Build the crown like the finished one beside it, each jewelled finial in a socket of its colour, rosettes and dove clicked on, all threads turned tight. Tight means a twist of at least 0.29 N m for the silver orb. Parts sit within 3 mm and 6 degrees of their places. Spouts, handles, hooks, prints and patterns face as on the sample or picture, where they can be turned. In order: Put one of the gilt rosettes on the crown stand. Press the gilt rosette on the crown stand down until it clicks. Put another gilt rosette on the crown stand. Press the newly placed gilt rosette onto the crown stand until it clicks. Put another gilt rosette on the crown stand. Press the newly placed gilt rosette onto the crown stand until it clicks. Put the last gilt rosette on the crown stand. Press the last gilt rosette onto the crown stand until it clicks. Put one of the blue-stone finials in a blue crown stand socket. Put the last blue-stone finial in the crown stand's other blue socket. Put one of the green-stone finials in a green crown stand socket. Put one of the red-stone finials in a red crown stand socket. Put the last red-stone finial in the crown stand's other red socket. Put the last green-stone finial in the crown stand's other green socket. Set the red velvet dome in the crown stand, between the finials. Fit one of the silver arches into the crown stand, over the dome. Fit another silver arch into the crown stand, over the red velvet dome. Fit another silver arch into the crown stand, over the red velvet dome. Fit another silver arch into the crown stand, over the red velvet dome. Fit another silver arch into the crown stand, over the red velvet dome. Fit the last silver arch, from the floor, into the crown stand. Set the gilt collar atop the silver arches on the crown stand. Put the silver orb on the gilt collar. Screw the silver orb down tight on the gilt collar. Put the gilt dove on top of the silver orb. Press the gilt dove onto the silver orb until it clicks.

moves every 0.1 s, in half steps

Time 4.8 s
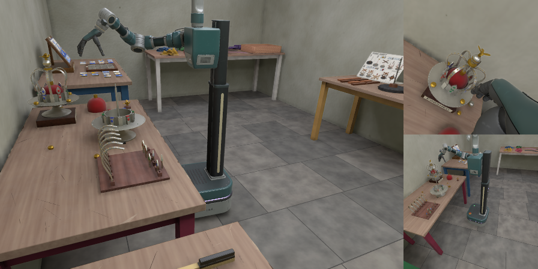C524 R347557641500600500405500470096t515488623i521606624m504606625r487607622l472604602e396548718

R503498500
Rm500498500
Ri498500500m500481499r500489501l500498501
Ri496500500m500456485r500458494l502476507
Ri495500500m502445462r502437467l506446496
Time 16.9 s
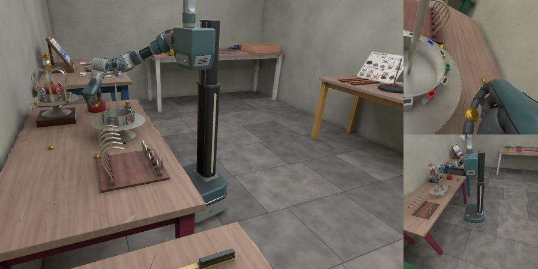C524 R367615580500600502474502403010t518530606i518564608m506546563r490543556l478542551e382575685

hold
R515496494498494501500
R529496486498486501500
R534496482498484501500
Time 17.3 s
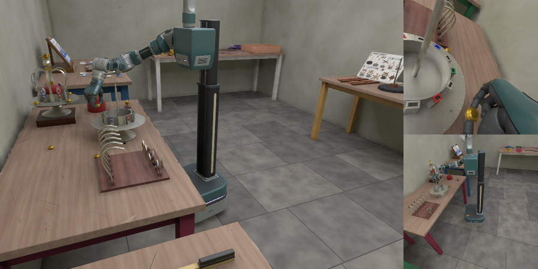C524 R371615579500600501480501402010t518530606i518564608m506546563r490543556l478542551e382576685

R530496483496486501500t499505498i501492496
R523498488497490500500
R518500494500494500500
R510500497500496500500
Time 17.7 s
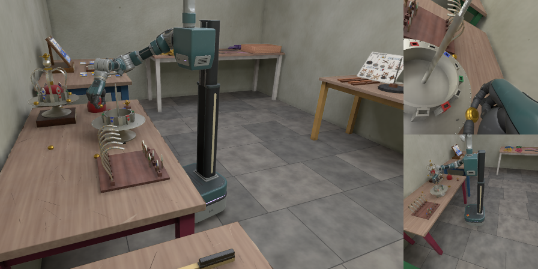C524 R375614576500600500487500401010t517530606i518564607m506546563r490543556l478542551e382576683

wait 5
R503500500
hold
hold
hold
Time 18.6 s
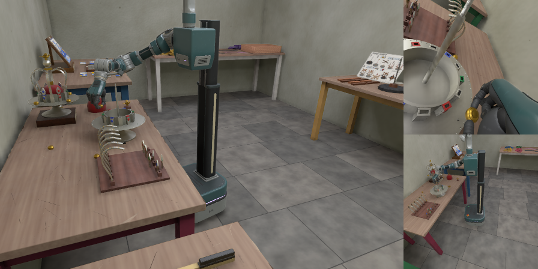C524 R375615576500600500487499401010t517530606i518564607m506546563r490543556l478542551e382576683

R502512499
R502524496
R502532496
R500534497
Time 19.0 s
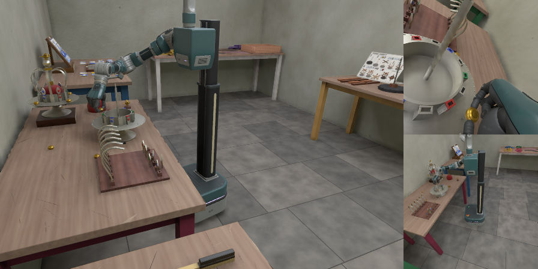C524 R375620576500600500487500401010t517530606i518564607m506546563r490543556l478542551e383578683

R502526499498500501500
R504516499
hold
hold
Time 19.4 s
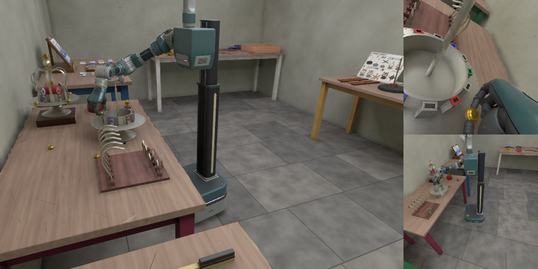C524 R375623576500600499487499401010t517530606i518564607m506546563r490543556l478542551e385580683

R502498499
hold
R502500499
R502502499
R502506499502500499500
R502506499
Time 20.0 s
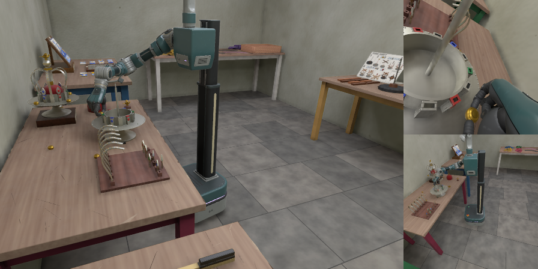C524 R375624576500600499487499401010t517530606i518564607m506546563r490543556l478542551e385580683

R502506499
R502506499
R503506500
R503504500
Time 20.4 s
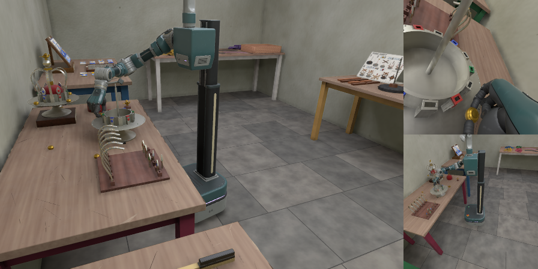C524 R375626575500600499487500401010t517530606i518564607m506546563r490543556l478542551e385581682

R503504500
R503504500
R503504500
R502504499
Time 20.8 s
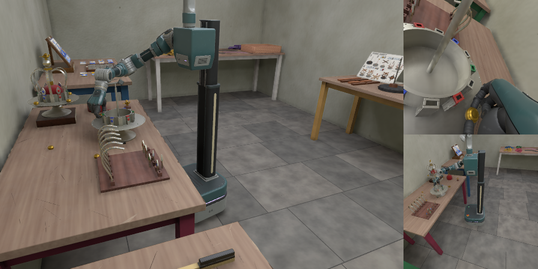C524 R375627576500600499487500401010t517530606i518564607m506546563r490543556l478542551e385581682

R502506499
R503506500
R503504500
hold
R503498500
hold
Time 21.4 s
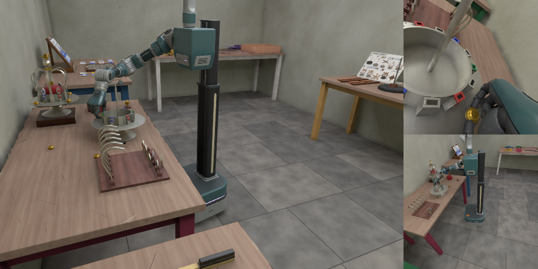C524 R375627575500600500487500401010t517530606i518564607m506546563r490543556l478542551e385582682

hold
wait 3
Rt501504499i501494498
Rt500502499i500498499
Rt500499500i500501500
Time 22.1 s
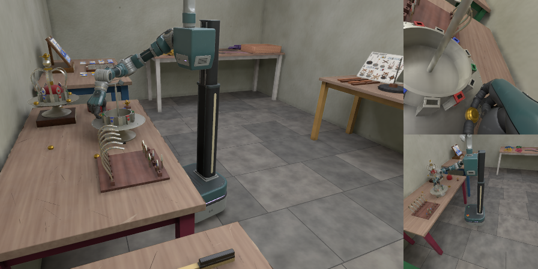C524 R375627576500600499487500401010t517529606i518564607m506546563r490543556l478542551e385582682

R503498500
R503492500t500498500i500501500
R503484500t500497500i500502499
R502478503t499496501i499503500
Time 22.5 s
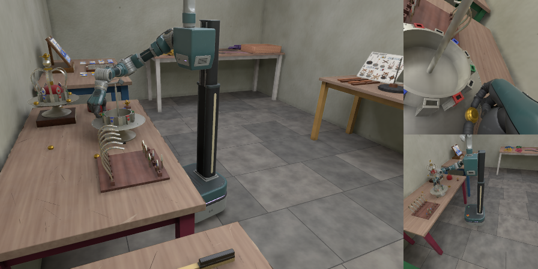C524 R375626576500600499487500401013t517528606i517566608m506546563r490543556l478542551e385581683

R504476509t499497500i500502500
R506482518i500502500m500499505r500498504l500498504
R505492524i500501500m500498507l500499503
R504502519t501500500m500498507r500498507l501498506
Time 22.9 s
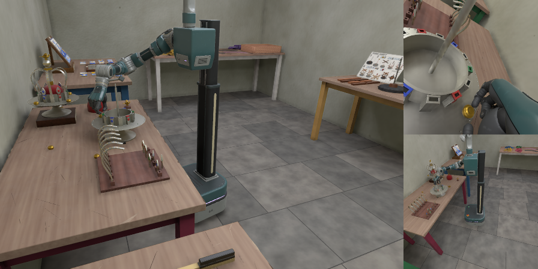C524 R375622579500600499487499401017t516524606i517569607m506544567r490542559l478540553e384580686

R504510512m500500506r500499504l501499503
R504512505m500500505r500500504
R503512500r500500502l500500502
R503510500r500500502
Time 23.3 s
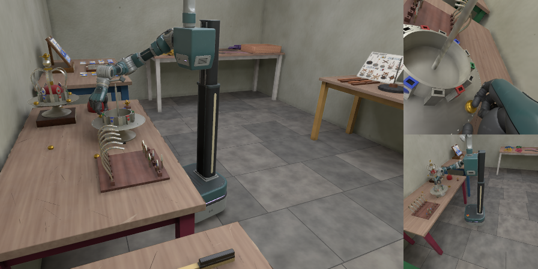C524 R375624581500600499487499401017t517524607i517569606m506543574r490541564l478539557e385581688

R504510502r500500502
R504510502i500501502l501500502
Rr500499501
Ri499502503
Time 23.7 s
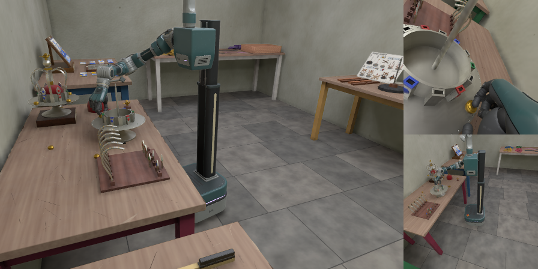C524 R375624581500600498487498401017t517524607i517568606m506543574r490541566l479539559e385581688

hold
Ri499502504
R503514500i499503504
R501518502
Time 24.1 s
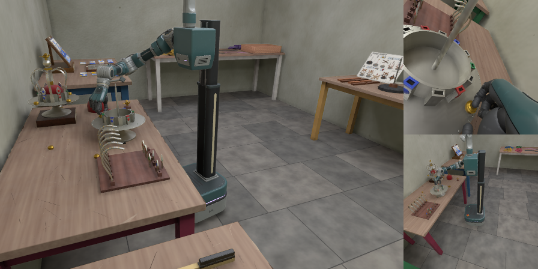C524 R375624580500600498487498401016t517524607i517568607m506543574r490540566l479539560e385581688

R502518503
Ri499505504
hold
hold
R504504509t499496500i498510504
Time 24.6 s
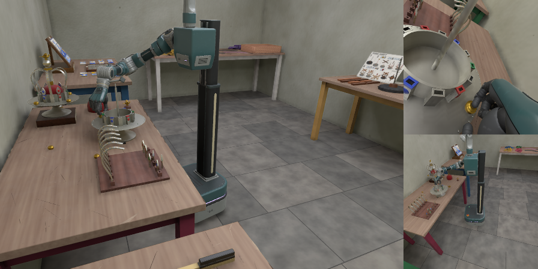C524 R375624580500600498487498401016t517524607i517568607m506543574r490540566l479539560e385581688

R503490518504502499500i498511504
R502480536503508498500
R501472559500514497500i499505501
R504474586500520497500i500497498
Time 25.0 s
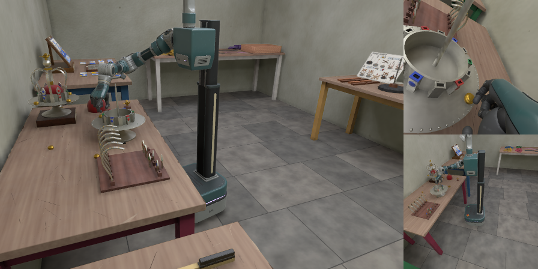C524 R375621586501600499483499401025t516520607i515578610m506543574r490540566l479539560e385579696

R503482605499528496500i501495498
R497488617500536493500i501495498
R492490620500542493500
R483490619497546492500
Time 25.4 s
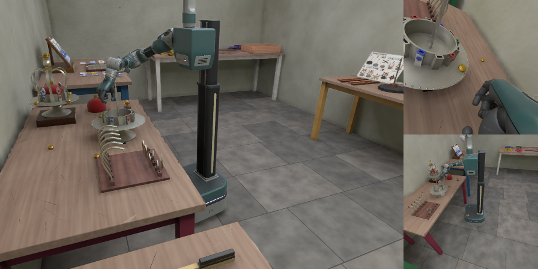C524 R374618613505600497457499410023t516520607i516573608m506543574r490540566l479539560e389574720

R475490615497548492500
R460490611497552492500e533432592
R446490602494556492500e531428576
R430488591494556492500
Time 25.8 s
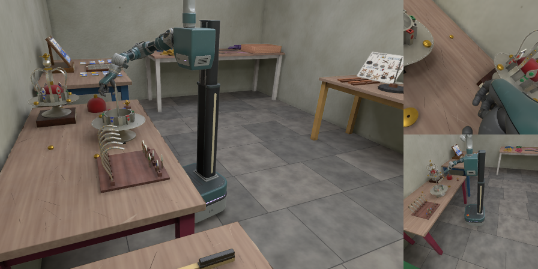C524 R365616638509599490425500434023t516520607i516573608m506543574r490540566l479539560e397561740

R417488579492556493500
R403490564494556495500
R392490550492556496500
R386490534492552499500
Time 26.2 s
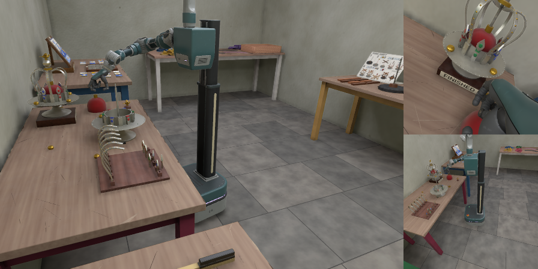C524 R344613652508598480404501470023t516520607i516573608m506543574r490540566l479539560e399555745

R385492523493548500500
R385496513494540499500
R389504507494534499500
R402522502497524502500
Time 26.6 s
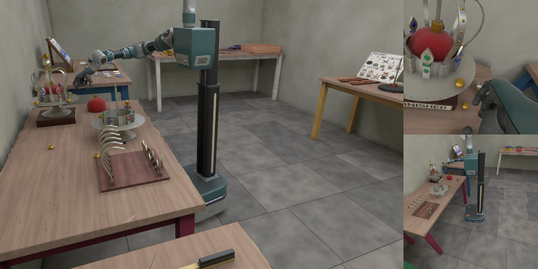C524 R321613655503597474400502498023t516520607i516573608m506543574r490540566l479539560e394564735

R420546499500516503500
R442572498498510501500e485538449
R460592497e491538454
R476596498501502502500e498538460
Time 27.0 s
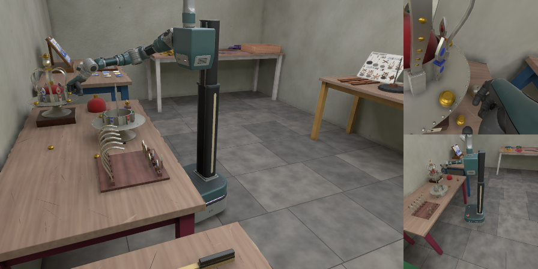C524 R304627656500596472401503510023t516520607i516573608m506543574r490540566l479539560e390572724

R488588497
R493564498
R498540497
R499518498
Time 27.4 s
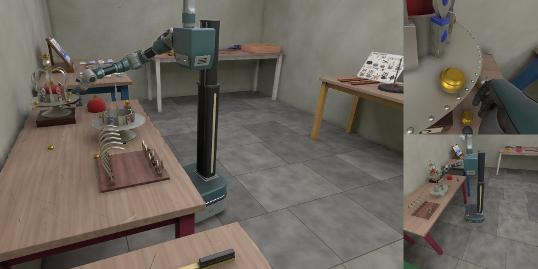C524 R301642655500596472401503511023t516520607i516573608m506543574r490540566l479539560e390578718

hold
hold
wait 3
R503496498
hold
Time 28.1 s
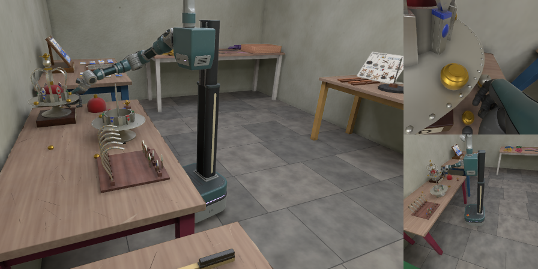C524 R301643655499596473401502511023t516520607i516573608m506543574r490540566l479539560e390578718

hold
hold
R502506499498502501500
R500514500
R500516500
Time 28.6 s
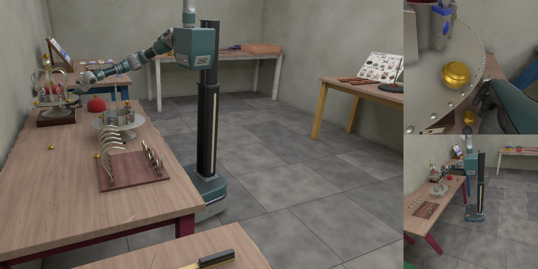C524 R300645655499596472401502511023t516520607i516573608m506543574r490540566l479539560e391579717

R501512502
R503506500501500502500
hold
hold
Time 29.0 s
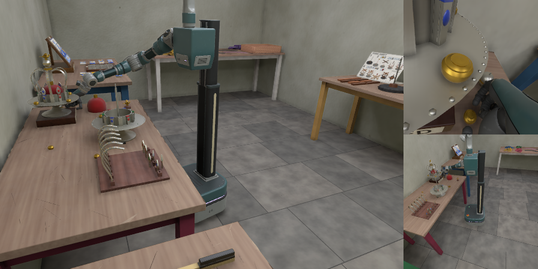C524 R300646655498596472401501511023t516520607i516573608m506543574r490540566l479539560e391580716

Rt500501500i500497500
R504502499t501503500i501496500
R504504499
R502504499t500503500i500498500
R502504499t500501499i500498499
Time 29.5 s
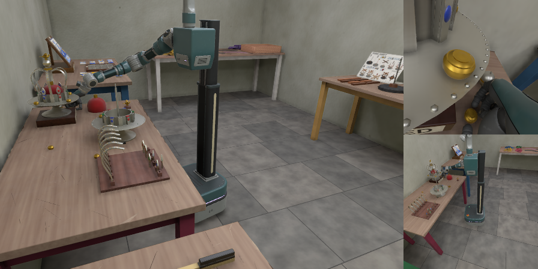C524 R300647655498596472401501511018t517523607i517569608m506543574r490540566l479539560e391580716

R503504500t500501500i499500500
R503504500i500499500
R503504500t500501500i500501500
R503502500
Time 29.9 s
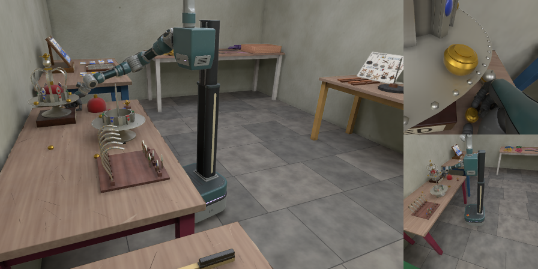C524 R300649655498596472401501511016t517524606i517569608m506543574r490540566l479539560e391581715

R503504500
R504504499
R504504499
R502502499
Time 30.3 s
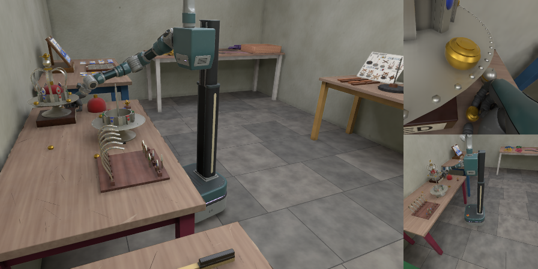C524 R300650655498596472401502511016t517525606i517569607m506543574r490540566l479539560e391581715

R502504499
R503506500
R502498499t500500501i500500501
hold
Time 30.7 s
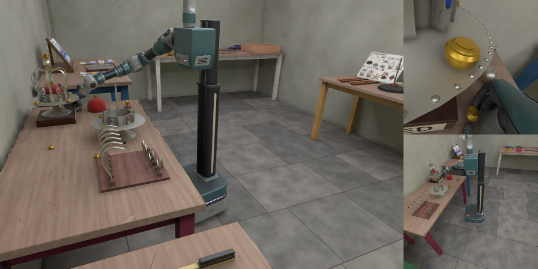C524 R300650655498596472401501511016t517525606i517569607m506543574r490540566l479539560e391581715

hold
R504500499
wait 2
Rt500501500i500499500
Rt500505500i500495500
hold
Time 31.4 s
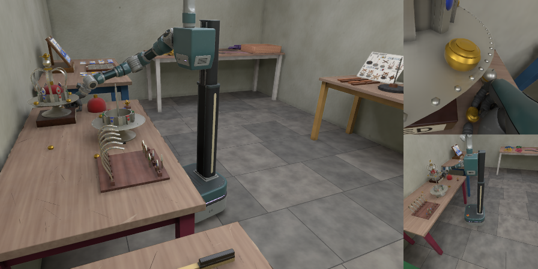C524 R300650655498596472401501511014t517526606i517568608m506543574r490540566l479539560e391581715

Ri501495500
Rt500498500i500499500
R503500500t500501499i500497499m500500499r500500499l500500499
Rt501504498i501495497m500500497r500500497l500500497
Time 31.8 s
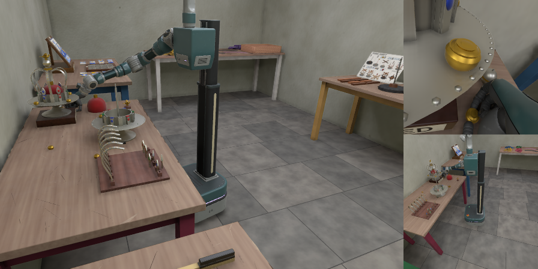C524 R300650655498596472401501511012t517527606i517565608m506543574r490540566l479539559e391581715

Rt500506498i501494497
Rm500500497r500500497l501500497
Rt500505499i501495499m500500497r500500497l501501498
Rt500502500i500497500m500500497l501501498
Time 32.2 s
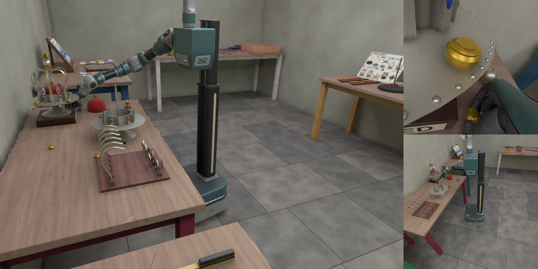C524 R300650655498596472401502511010t517529606i518564607m506543570r490540562l479539556e391581715

R503494500m500500497r500500497l500500498
R503486500t500502499m500500497r500501498l500500498
R502476499l500501498
R502468499m500501499l500501499
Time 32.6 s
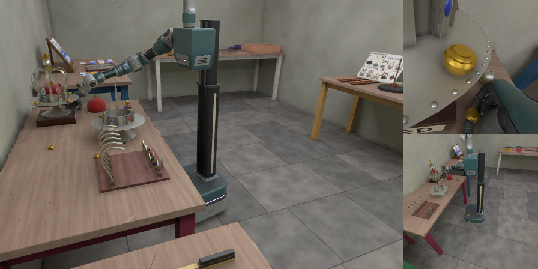C524 R300649655498596472401501511010t518529606i517564608m506544566r490540559l479540554e391580716

R504468499i501496498r499502499
R504476499
R503486500
R502492499
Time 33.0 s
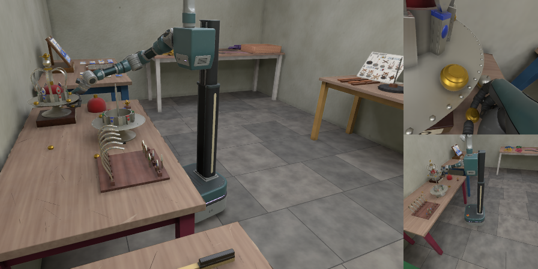C524 R300643655498596472401501511010t517529606i518564608m506544566r490542558l479541553e391579717

hold
hold
hold
Re492488499
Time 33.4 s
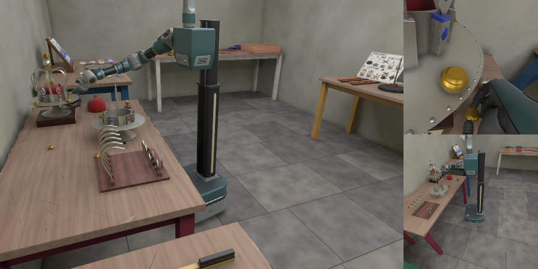C524 R300643655498596472401502511010t518529606i518564608m506544566r490542558l479541553e391579717

Re487474502
R503498500500500500500e485470503
Re484468502
Re483466500
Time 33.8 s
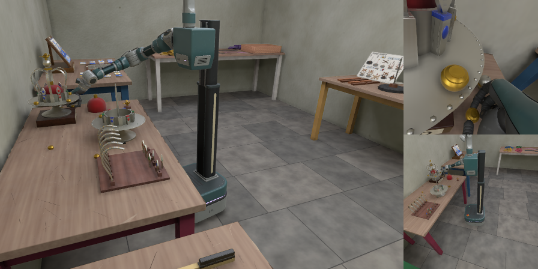C524 R300643655498596472401501511010t518529606i518564608m506544566r490542558l478541553e388572718

Re483468497
Re485470496
Re485470493
R503498500e487472492
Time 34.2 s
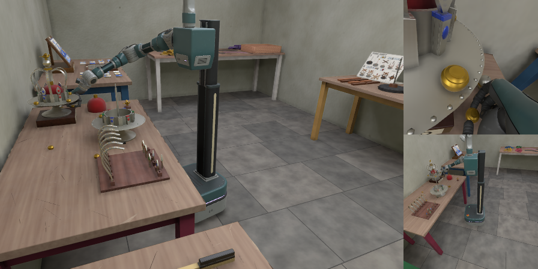C524 R300643655498596472401501511010t518529606i518564608m506544566r490542558l478541553e384565718

Re487472492
R506500501499500498500e486472491
Re487474489
hold
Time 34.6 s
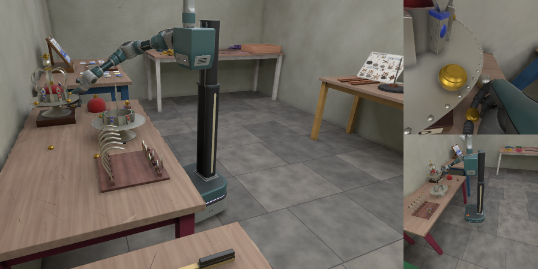C524 R300643655499596472401502511010t518529606i518564608m506544566r490542558l478541553e382559717

hold
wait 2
R503490500
R503478500e498480497
R502464499e498466494
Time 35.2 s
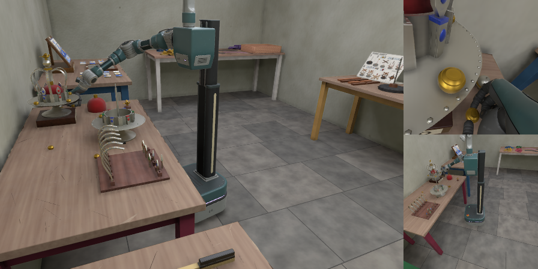C524 R300641655499596472401502511010t518529606i518564608m506544566r490542558l478541553e382557717

R503454498e499458496
R504448499e500456500
R503448500e500456500
R503454500e499458498
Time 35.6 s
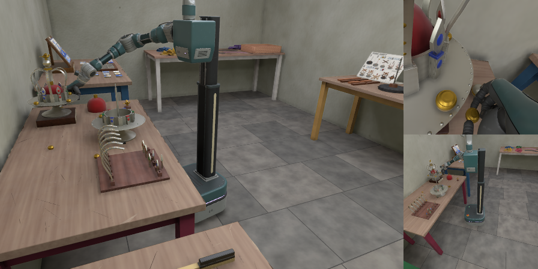C524 R300630655499596472401502511010t518529606i518564608m506544566r490542558l478541553e382547718

R503460500e499464496
R503458500e500462497
R504456499e499460496
R504456499e499458496
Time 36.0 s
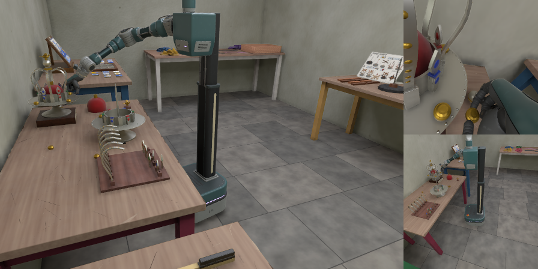C524 R300621655499596472401502511010t518529606i518564608m506544566r490542558l478541553e382538718

R504454499e499458496
R503454500e499456496
R503454500e499456496
R504458499e498460494
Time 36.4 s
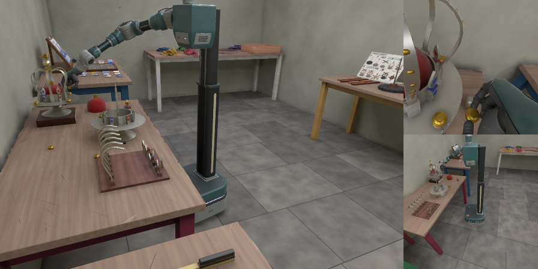C524 R300611655499596472401502511010t518529606i518564608m506544566r490542558l478541553e382528717

R504470499e498468491
R504484499e496484491
hold
hold
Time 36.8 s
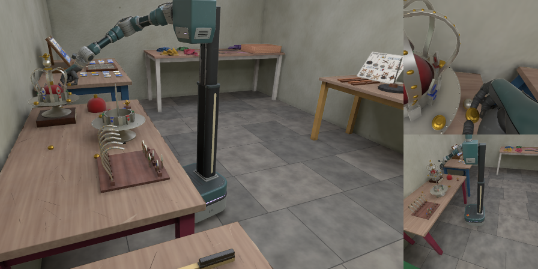C524 R300608655499596472401502511010t518529606i518564608m506544566r490542558l478541553e381523717

hold
hold
R509496498
R531496495
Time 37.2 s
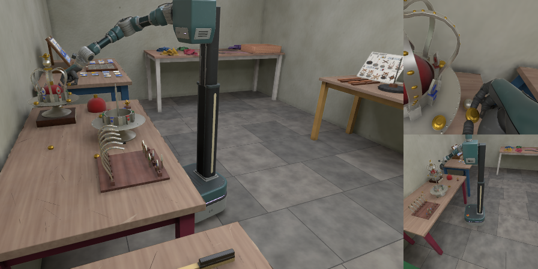C524 R301607655499596472401502511010t518529606i518564608m506544566r490542558l478541553e382523717

R561494492
R589494489
R607494483
R617494476i500495498
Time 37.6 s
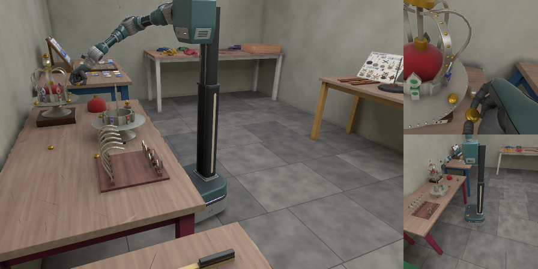C524 R318607653498596472401501511010t518529606i518564608m506544566r490542558l478541553e385522726

R621496473501500502500t500503499m500500499r500500499
R622498470t500504498i501494497m500500498l500501499e510500517
R621502465i501493497r500501498
R618504458t500505498m500500498l500501499
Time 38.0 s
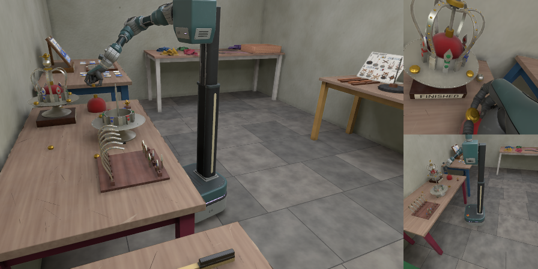C524 R340606648497596472401500512010t518529606i518564608m506544564r490542558l478541552e388523730

R618508451i501493497l500500499
R613512444502500499500e490536460
R608516438i501494497m500501499e487544445
R602518430t500502499i500496499e490554433
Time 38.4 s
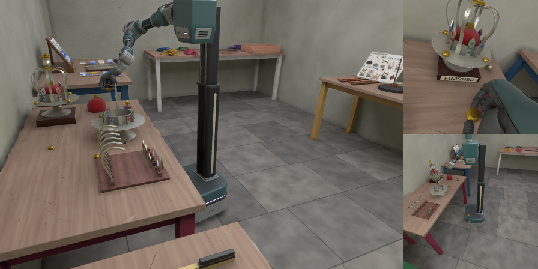C524 R368609635497596473401500512010t517529606i518564607m506545563r490543556l478542551e386531722

R599520425500500500500t500501499i500497499m500500501l501500501e495562422
R593524421m500499502r500499501e502564412
R590526416501500502500i501496498m500499503r500499502l501499502e509566404
R585528413e517564398
